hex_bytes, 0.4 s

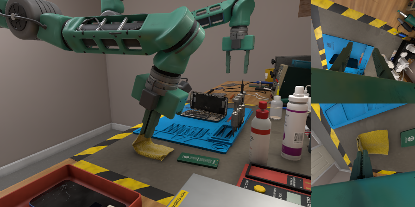R -31 191 457, -31 93 20, 77 37 -52, 2. L 323 84 836, 0 100 0, 85 0 -53, 56. Camera 228, -1 23 97, 100 4 0

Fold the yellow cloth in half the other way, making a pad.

80A86B7EE83D8087FDF91800800800800800800775
